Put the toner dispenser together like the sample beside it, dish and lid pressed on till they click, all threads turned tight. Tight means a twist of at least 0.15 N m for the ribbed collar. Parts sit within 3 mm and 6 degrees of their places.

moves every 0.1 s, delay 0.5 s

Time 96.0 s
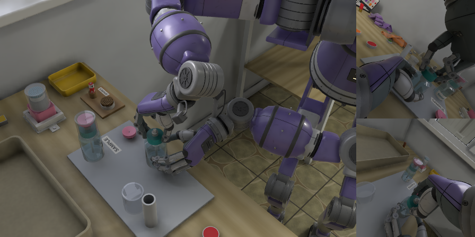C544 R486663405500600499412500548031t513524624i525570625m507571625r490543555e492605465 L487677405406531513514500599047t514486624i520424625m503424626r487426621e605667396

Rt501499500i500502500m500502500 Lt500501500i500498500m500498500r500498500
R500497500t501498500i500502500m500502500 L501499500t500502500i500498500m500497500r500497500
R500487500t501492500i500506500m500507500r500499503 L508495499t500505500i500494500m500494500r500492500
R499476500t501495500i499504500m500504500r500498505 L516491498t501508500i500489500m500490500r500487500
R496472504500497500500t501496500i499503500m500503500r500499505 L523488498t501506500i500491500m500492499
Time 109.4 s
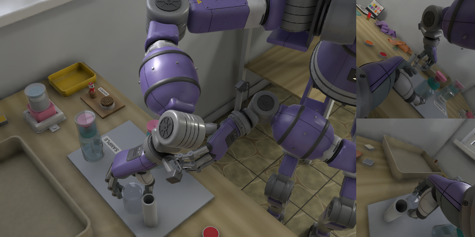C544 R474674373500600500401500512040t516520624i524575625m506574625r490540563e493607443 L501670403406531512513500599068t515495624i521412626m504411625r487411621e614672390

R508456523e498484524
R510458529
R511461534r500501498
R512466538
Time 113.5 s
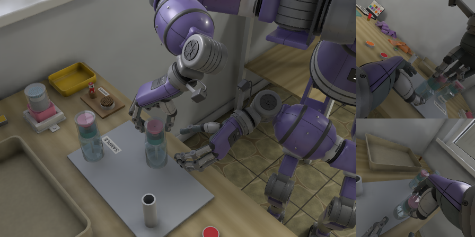C544 R486655406500600500401500512041t515518624i524574625m506574625r490543556e493605476 L504668403406531512513499599068t515495624i521412626m504411625r487411621e616672389

R500498500t500491500i499510500m500510500r500499505
R500488500t500494500i499507500r500498506
R500476501t501498500i499502500m500503500r500498506
R502465504t501501500m500499500r500500505
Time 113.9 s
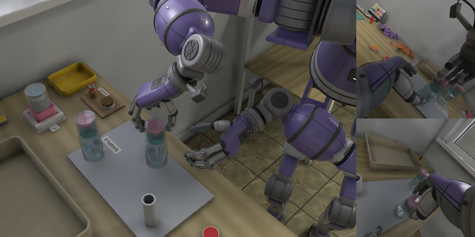C544 R486655405500600500401500512046t514516624i525577625m506577625r490542556e493605476 L508666402406531512513499599068t515495624i521412626m504411625r487411621e619673386

R503461507r500500504
R504468508t500501500
R504478508e502492505
R502491506e501496505
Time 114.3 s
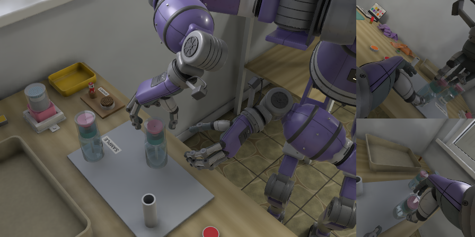C544 R486650406500600500401500512062t514509624i524585625m506586625r490540562e493605476 L508666402406531512513500599068t515495624i521412626m504411625r487411621e619673386

R501499503
hold
R500502500
hold
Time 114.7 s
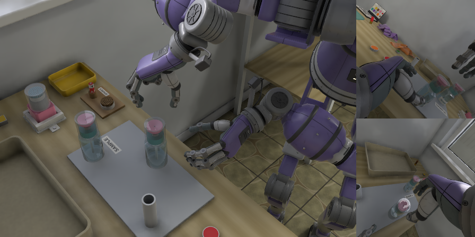C544 R488637409500600500401500512059t515510624i524583625m506584625r490540566e494602477 L508666402406531512513500599068t515495624i521412626m504411625r487411621e619673386

R500500500
hold
hold
hold
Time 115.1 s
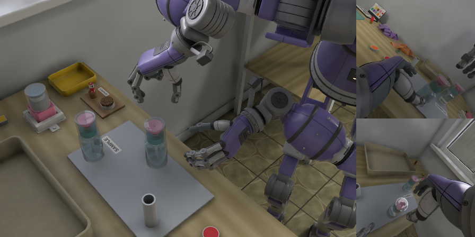C544 R488637410500600500401500512059t515510624i524583625m506584625r490540566e494602478 L508666402406531512513499599068t515495624i521412626m504411625r487411621e619673387

hold
hold
hold
hold
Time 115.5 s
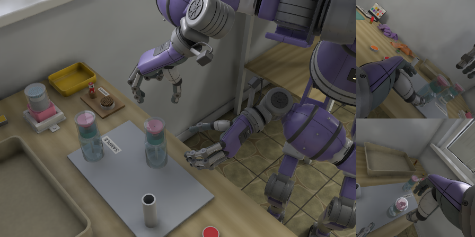C544 R488637410500600500401500512059t515510624i524583625m506584625r490540566e494602478 L508666402406531512513500599068t515495624i521412626m504411625r487411621e619673387

hold
hold
hold
hold
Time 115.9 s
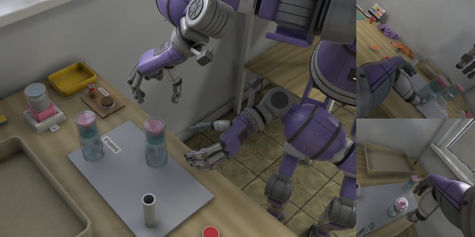C544 R488637410500600500401500512059t515510624i524583625m506584625r490540566e494602478 L508666402406531512513500599068t515495624i521412626m504411625r487411621e619673387

done
